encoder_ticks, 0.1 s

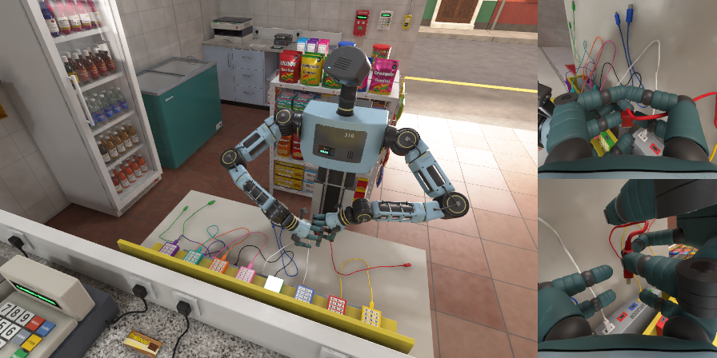R joints 53 43 -80 105 98 -50 -38, 376 8 133, -17 71 -69, 18 71 68, 30, tips 19 -23 109, 19 23 109, -19 23 109, -19 -23 109. L joints 40 49 -75 127 60 -44 -11, 327 -16 145, 8 -71 -70, -14 68 -71, 0, tips 19 3 108, 19 -6 110, -19 -12 108, -19 13 108. Torso joints 783. Base. Camera 1133 87 1013, -75 -28 -61, -35 94 0
2650,2532,1138,3242,3164,1475,1612,30,19,-23,109,19,23,109,-19,23,109,-19,-23,109,2499,2610,1192,3496,2734,1546,1928,0,19,3,108,19,-6,110,-19,-12,108,-19,13,108,783,0,0,2048

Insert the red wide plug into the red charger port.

2670,2528,1151,3189,3216,1445,1560,30,19,-24,109,19,23,109,-19,23,109,-19,-23,109,2498,2609,1191,3494,2733,1547,1926,1,19,-13,92,19,18,81,-19,9,84,-19,-9,85,784,0,0,2048
